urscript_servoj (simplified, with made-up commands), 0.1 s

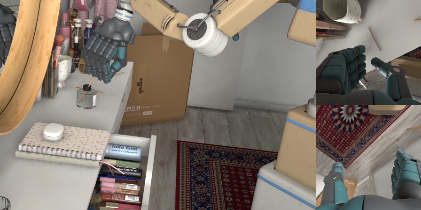R joints 50 12 47 14 -96 -84, 662 -241 93, 0 0 -100, 0 100 0, 156, tips 0 -96 181, 43 93 184, 14 93 184, -14 93 184, -43 93 184. L joints 25 28 78 9 -103 92, 543 480 84, 1 31 -95, 8 -95 -31, 16, tips 0 22 180, 43 -19 183, 14 -19 183, -14 -19 183, -43 -19 183. Torso joints 681. Camera -623 1373 605, 66 -65 -39, -67 -74 11
right: servoj([0.8780, 0.2059, 0.8242, 0.2383, -1.6728, -1.4703])
right: rq_move(0)
right: set_thumb([0.000, -0.096, 0.181])
right: set_index([0.043, 0.093, 0.184])
right: set_middle([0.014, 0.093, 0.184])
right: set_ring([-0.014, 0.093, 0.184])
right: set_little([-0.043, 0.093, 0.184])
left: servoj([0.4450, 0.4905, 1.3696, 0.1628, -1.7956, 1.6124])
left: rq_move(230)
left: set_thumb([0.000, 0.022, 0.180])
left: set_index([0.043, -0.019, 0.183])
left: set_middle([0.014, -0.019, 0.183])
left: set_ring([-0.014, -0.019, 0.183])
left: set_little([-0.043, -0.019, 0.183])
set_torso([0.681])

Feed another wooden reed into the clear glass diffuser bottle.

right: servoj([0.8786, 0.2062, 0.8230, 0.2389, -1.6731, -1.4705])
left: servoj([0.5104, 0.5089, 1.2337, 0.2451, -1.7557, 1.7295])
left: rq_move(229)
left: set_thumb([0.000, 0.023, 0.180])
left: set_middle([0.014, -0.020, 0.183])
